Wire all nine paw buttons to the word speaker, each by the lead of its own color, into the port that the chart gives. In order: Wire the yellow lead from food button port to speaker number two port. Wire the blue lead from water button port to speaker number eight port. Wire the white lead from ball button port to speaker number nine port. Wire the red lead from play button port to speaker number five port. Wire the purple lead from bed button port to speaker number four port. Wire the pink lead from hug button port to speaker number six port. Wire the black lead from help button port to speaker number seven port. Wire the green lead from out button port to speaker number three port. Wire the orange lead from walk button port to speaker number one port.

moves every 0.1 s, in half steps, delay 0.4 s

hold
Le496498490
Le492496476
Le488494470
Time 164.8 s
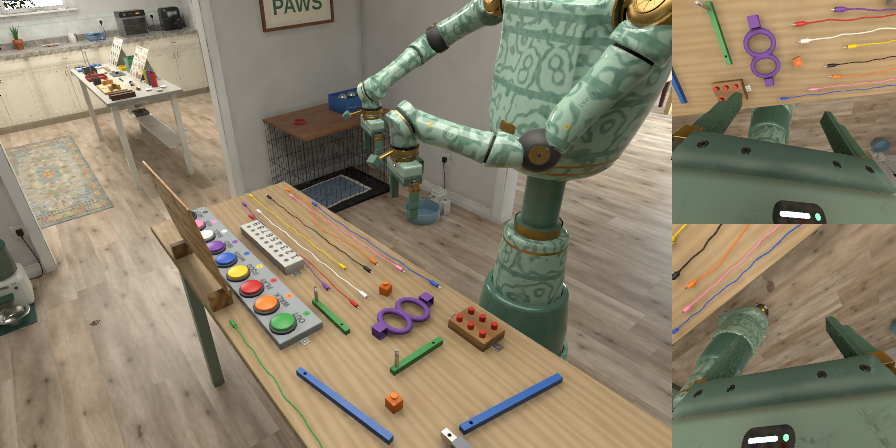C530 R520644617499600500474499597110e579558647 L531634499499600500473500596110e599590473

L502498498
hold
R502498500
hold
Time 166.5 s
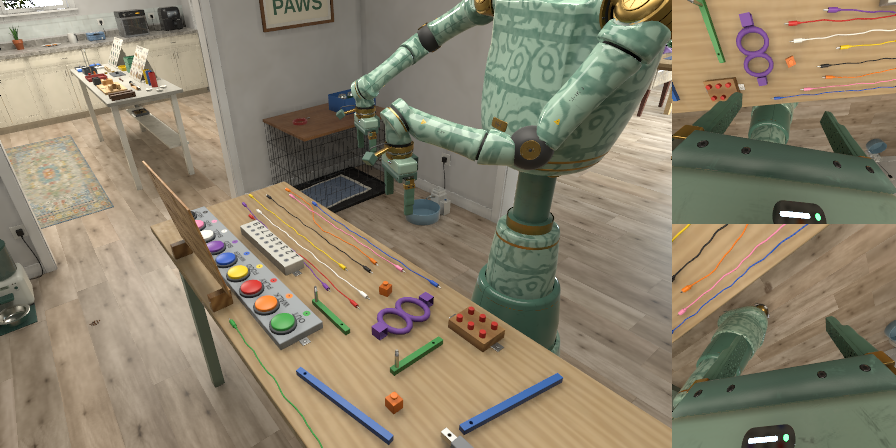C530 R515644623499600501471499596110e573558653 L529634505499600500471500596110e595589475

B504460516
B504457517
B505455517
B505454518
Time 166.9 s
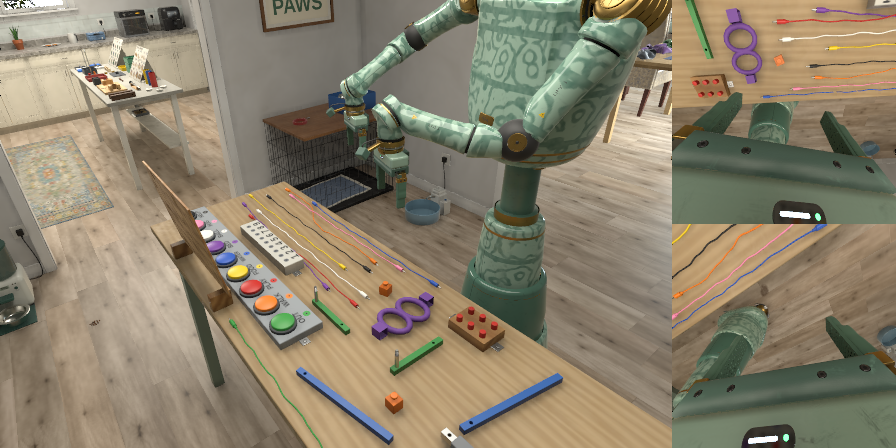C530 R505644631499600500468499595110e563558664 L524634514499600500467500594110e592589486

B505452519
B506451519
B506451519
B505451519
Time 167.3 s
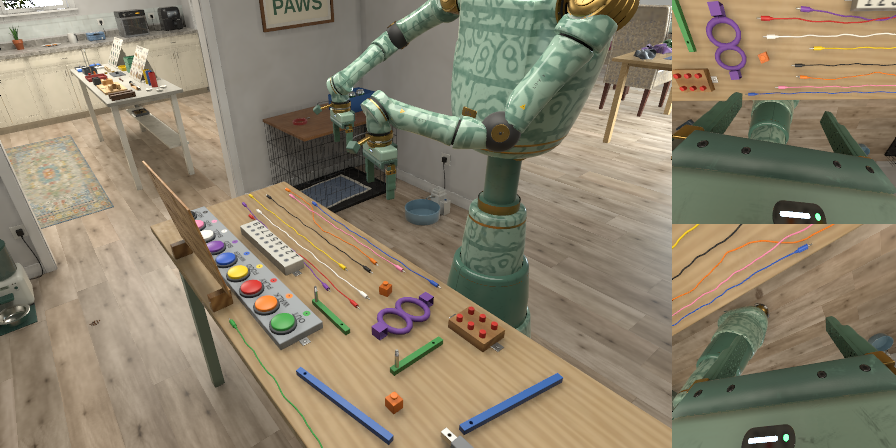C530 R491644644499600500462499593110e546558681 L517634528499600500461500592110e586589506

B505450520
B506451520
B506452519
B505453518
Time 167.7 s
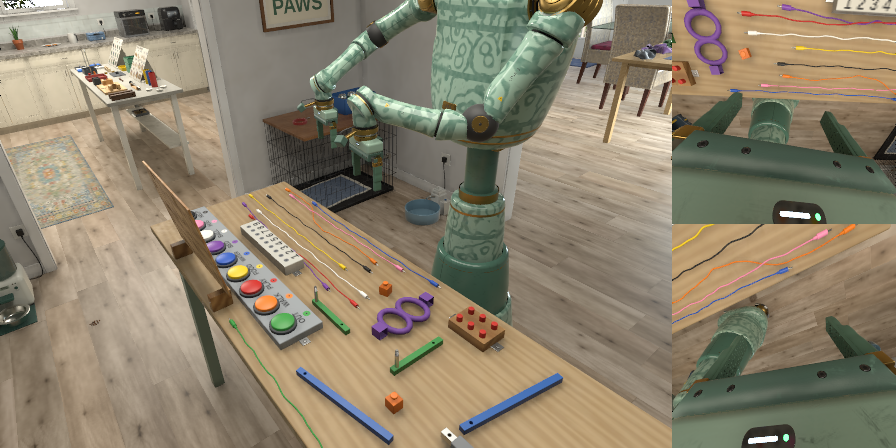C530 R476644656499600500457499590110e528558696 L509634542499600500456500590110e579589524

B505454518
B505456518
B505458516
B504461515
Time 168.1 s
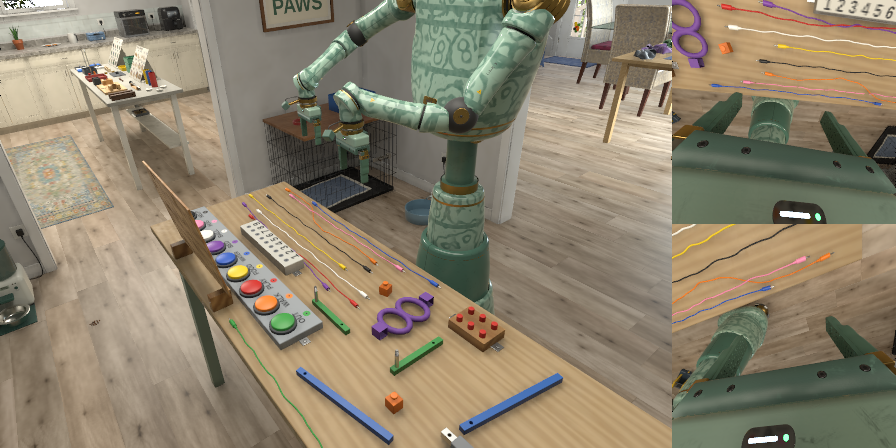C530 R463644665499600500452499588110e515558706 L501634553500600500451500587110e573589536

B504463515
B504466514
B503470512
B502473510
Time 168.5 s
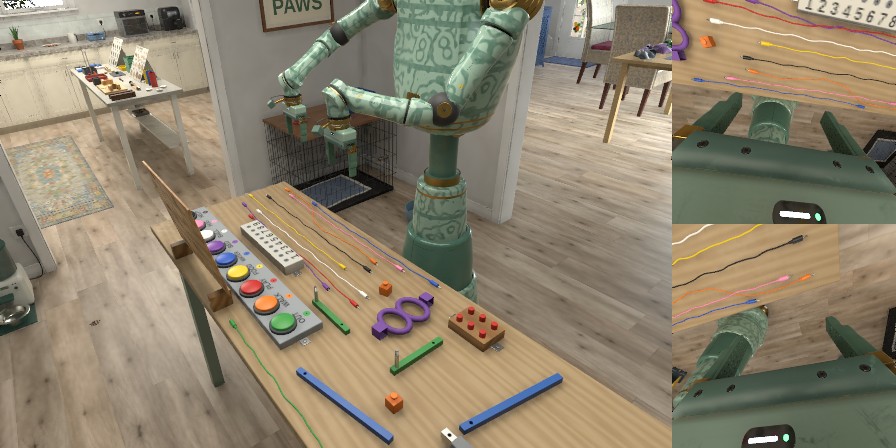C530 R449644674499600500448499585110e498558718 L493634564500600500447500585110e565589551

B502477509
B502481508
B502484506
B501488504
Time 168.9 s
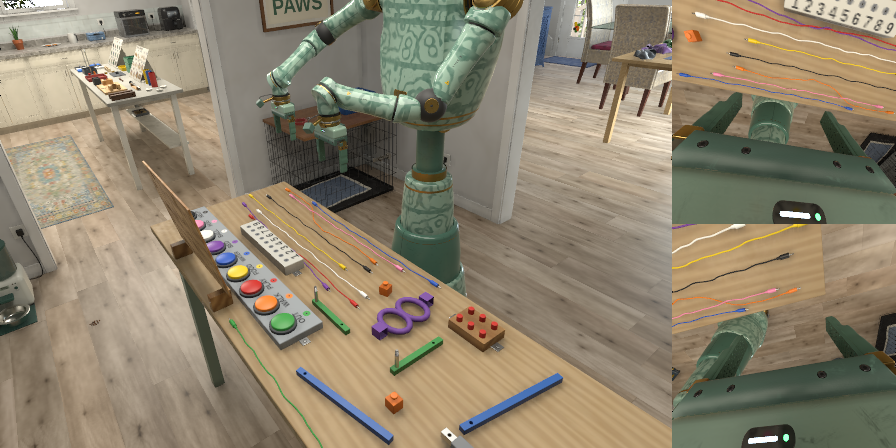C530 R437644680499600500444500583110e485558726 L486634572500600500444500583110e559589563

B501493503
hold
hold
hold
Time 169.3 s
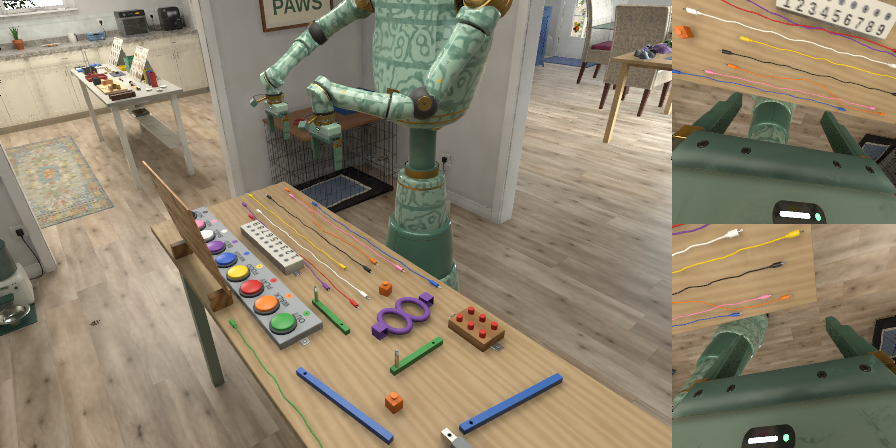C530 R431644683499600500442500582110e476558731 L482634576500600500442500581110e554589570

hold
hold
hold
R500498498500498500500
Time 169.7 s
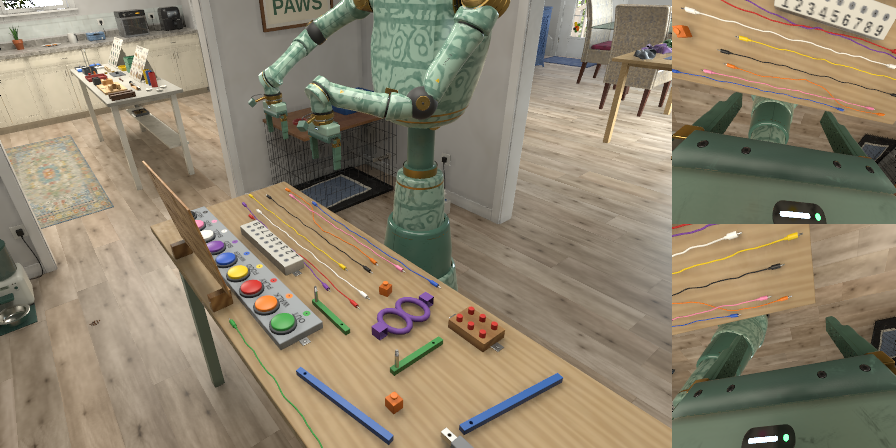C530 R430644683499600500442499582110e475558732 L482634576500600500441500581110e554589570

R500498494502492500500
R498498490506482500500e490502488
R494496486508472498500e482500480
R490494482510462498500e478500474
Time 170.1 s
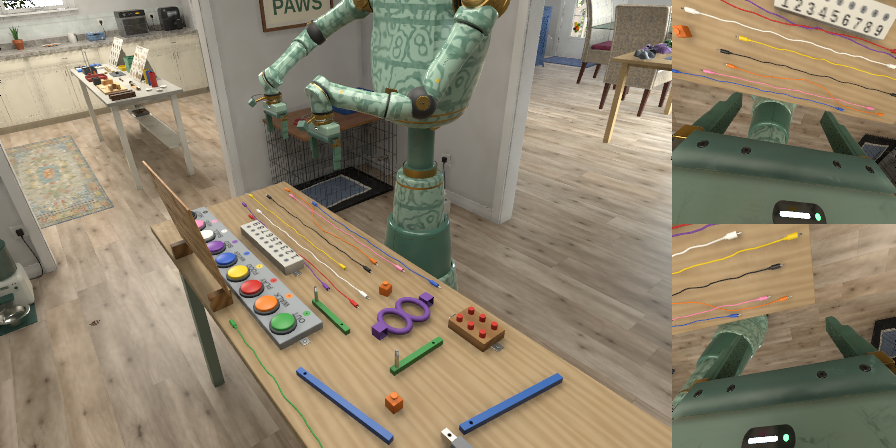C530 R430644683499600500442499581110e475558732 L482634577500600500441500581110e554589570

R486488478514454500500e474498468
R480482474518448500500e470494462
R472474476520442500500e466490456
R462466478524438500500e464482454
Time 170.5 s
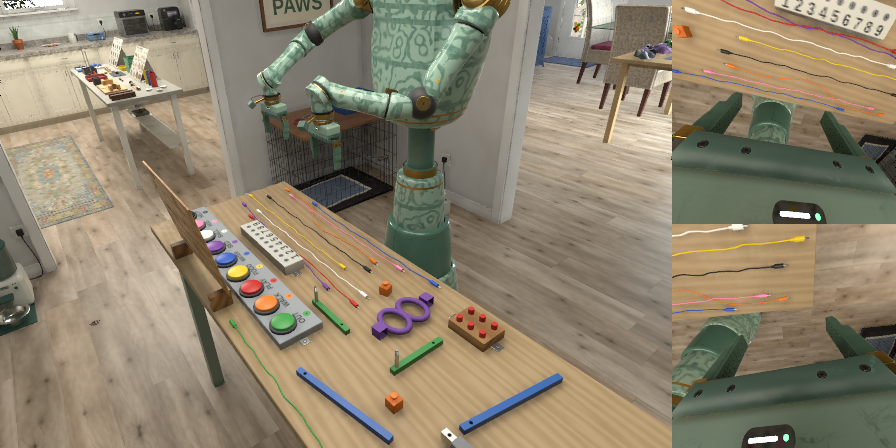C530 R429643681500600505429497571110e473559729 L482634576500600500441500581110e554589570

R454456480528434500500e462476452
R446444484532434502500e462468452
R440434490536438502500e464462454
R436424494538442504500e466456454
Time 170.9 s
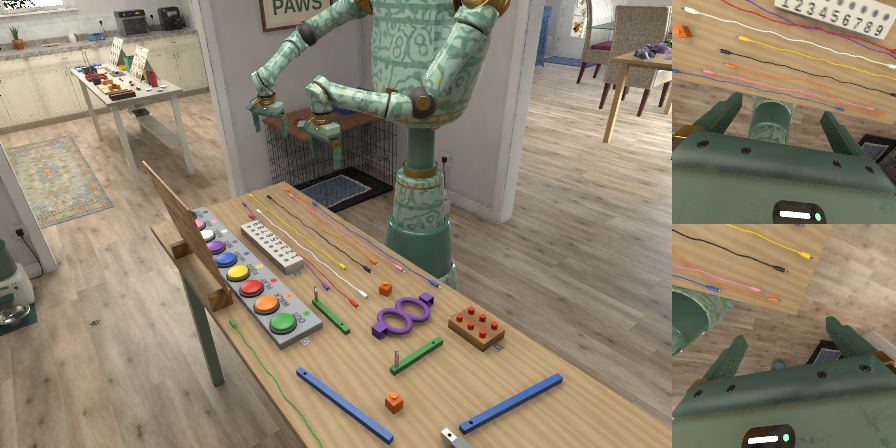C530 R424639676495598518407489535110e466557721 L482634576500600500441500581110e554589570

R436420500540448504500e472454460
R438416502538456504500e476452464
R446420506536464504500e480454470
R454426506532472504500e486460476
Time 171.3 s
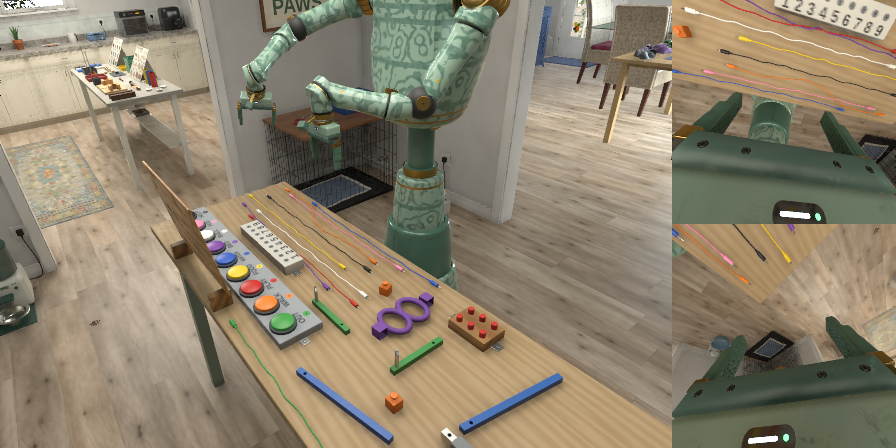C530 R410624673479590539403487478110e456548709 L482634576500600500441500581110e554589570

R464440506526478502500e490470482
R474456504518486502500e494476488
R486474504510492502500
R496488502
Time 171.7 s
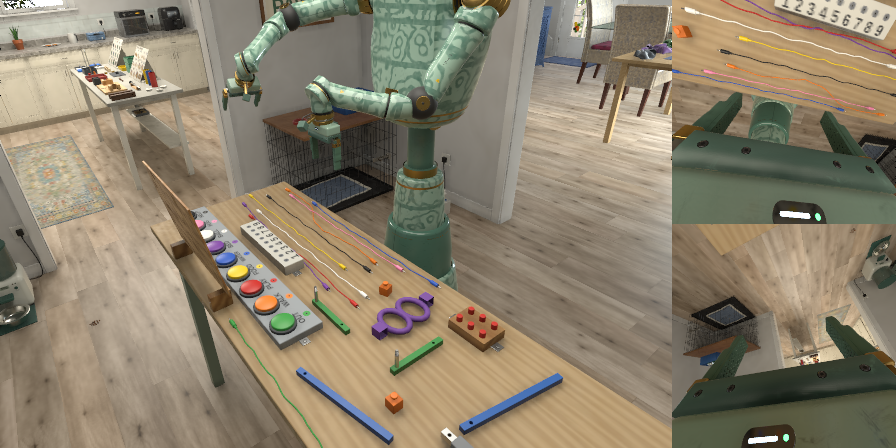C530 R399609673465578552413494451110e453540703 L482634576500600500441500581110e554589570

R500498502502500500500
hold
hold
hold
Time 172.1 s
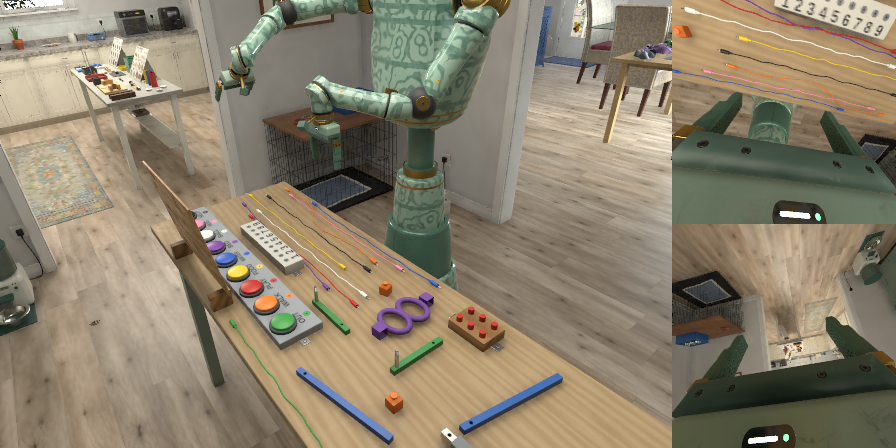C530 R394600674459571557419500442110e451535701 L482634576500600500441500581110e554589570

L498496502500504500500
R502498500 L492488508498516500500e490490492
L486480516496530500500e482482484
L484472522496544498500e474474478
L482466524494556496500e466464472
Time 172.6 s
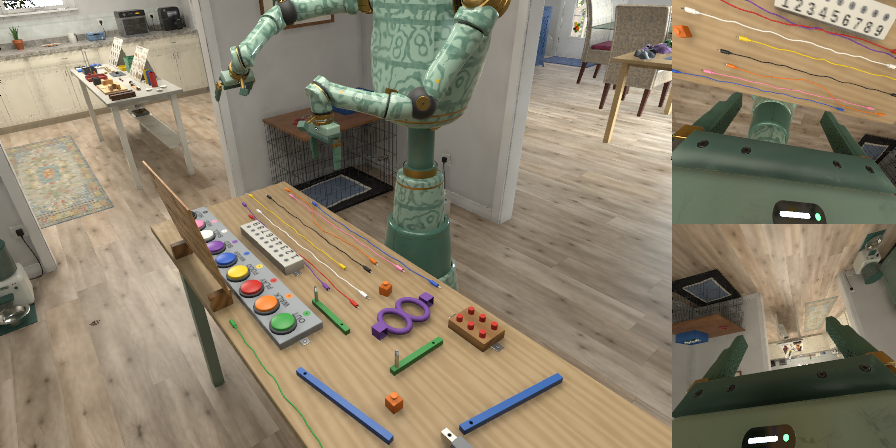C530 R394600674459571558418500442110e451535700 L482634576500600500441500581110e554589570

L486466520490568492500e460454466
L494468508486574486500e456444462
L504470494482576480500e456434460
L512472474480576472500e456424460
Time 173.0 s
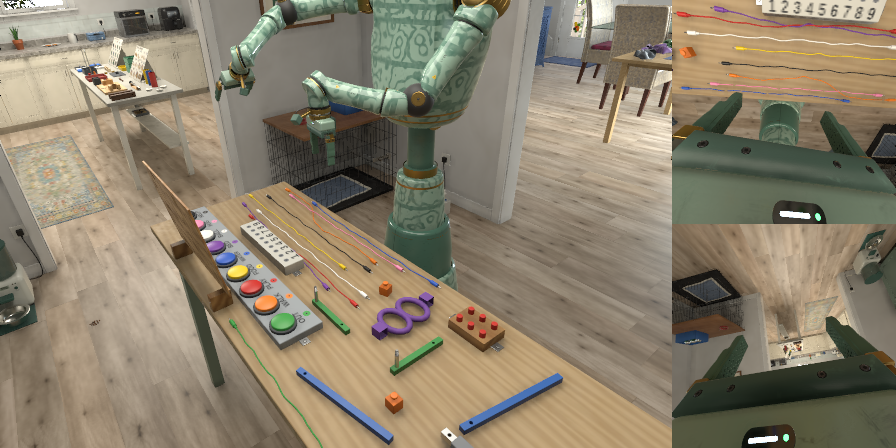C530 R394600674459571558418500442110e451535700 L479630580500600497460503592110e550586568

L520472450478572464500e458418460
L524470428478564460500e464414460
L528466412478554456500e470412466
L530458400478544454500e476414472
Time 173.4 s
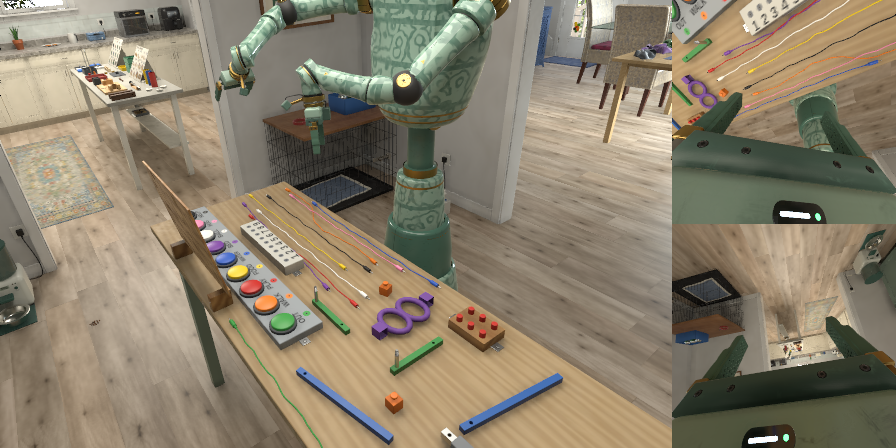C530 R394600674459571558418500442110e451535700 L477622582505599484514515598110e540574560

L530452396480532456500e484418474
L528448400484522460500e486426480
L526448412486514466500e492434484
L522452428490508474500e494446488
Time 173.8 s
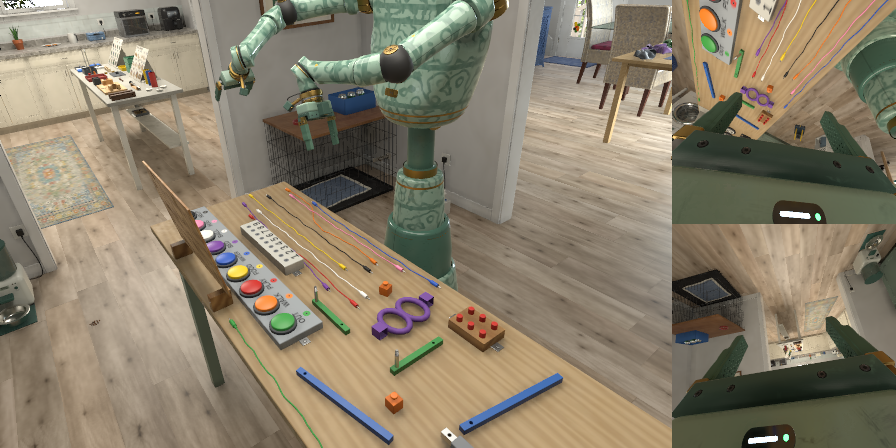C530 R394600674459571558418500442110e451535700 L482615565521589459567517572110e532551550

L518462448494504480500e498460492
L512476470496502488500e496480498
L504490486e496490502
Le498496502
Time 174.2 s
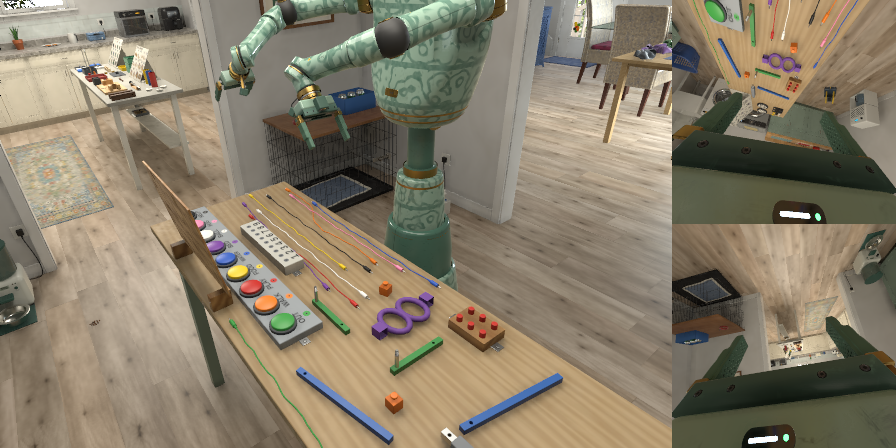C530 R394600674459571558418500442110e451535700 L488604544536575445581505559110e530537546

hold
L502500502
hold
R502502500 L502502500
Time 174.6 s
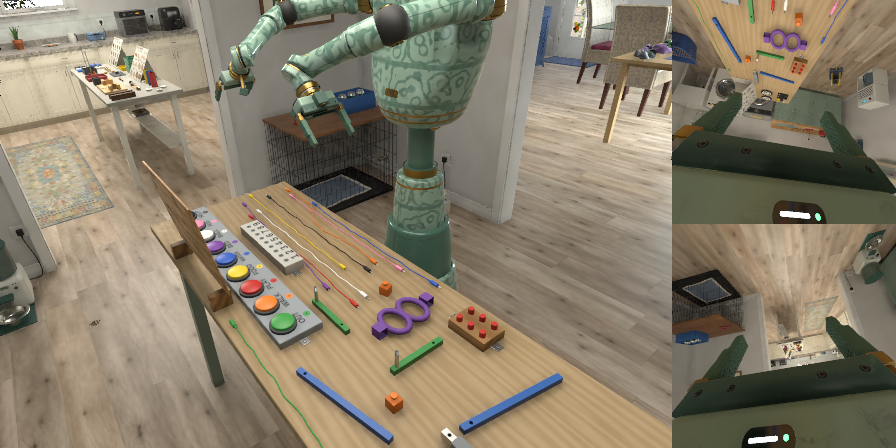C530 R394600674459571558418500442110e451535700 L490600538541571442582500558110e530534545

R500508500e500516502 L502508500e498506502
R500516500e502528504 L502516500e496512502
R502524500e502534504 L500524500e496518502
R500530500e500540504 L500530500e496526502
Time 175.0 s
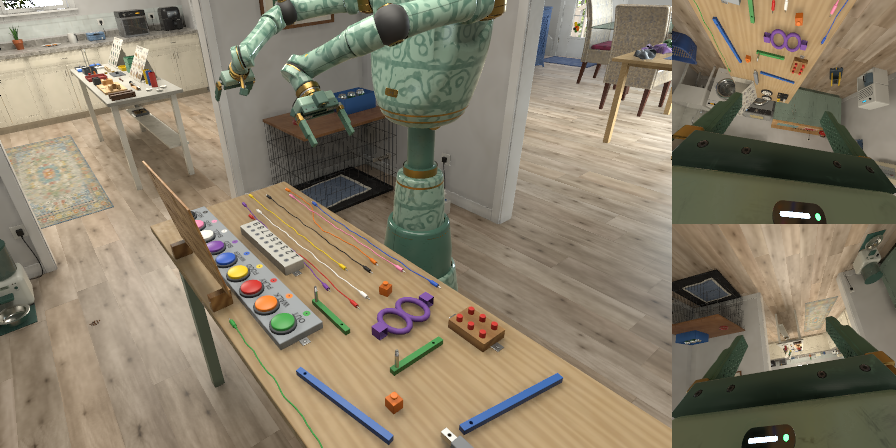C530 R394600674459571558418500442110e451535700 L490600539541571442582500558110e530534545

R500538502e500548504 L502536500e496534502
R502544500e502552502 L502544500e496538502
R500550500e502550498 L500550500e496542504
R500544500e500544500 L500544500e496540502
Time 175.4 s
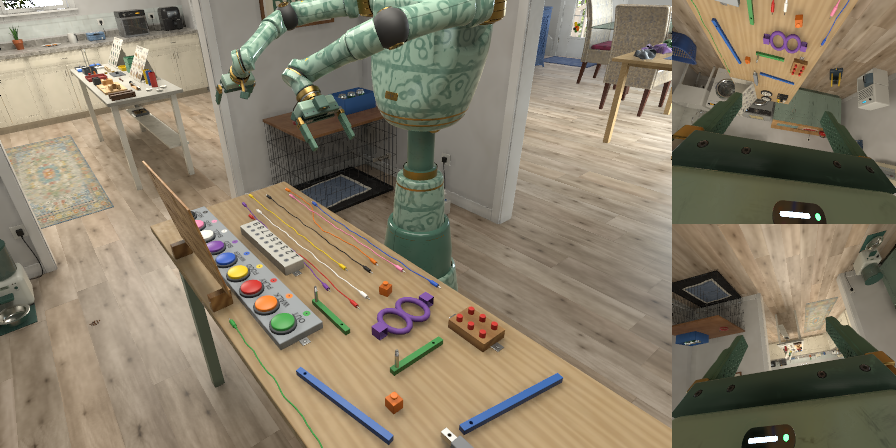C530 R394605674459571558418500442110e451542701 L490605539541571442582500558110e529538546

R502540500e500544502 L500540500e498538500
R502538500e500544502 L502538502e498536500
R502534500e500540502 L502534500e498532500
R500528500e498534502 L502530500e498528500
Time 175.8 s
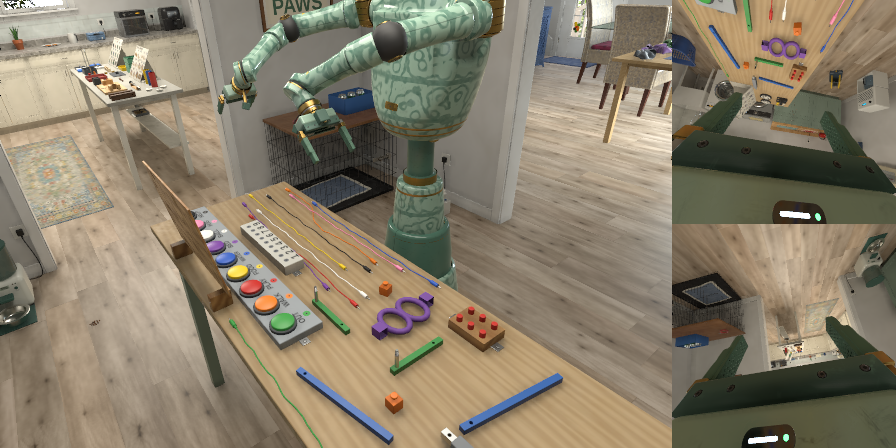C530 R394615674459571558418500442110e451553701 L490615538541571442582500558110e528547546

R500530500e498536502 L502530500e496530500
R502534500e498538502 L500532500e496532500
R502536500e498540502 L500536500e496536500
R500536500e498540502 L502538500e496536498
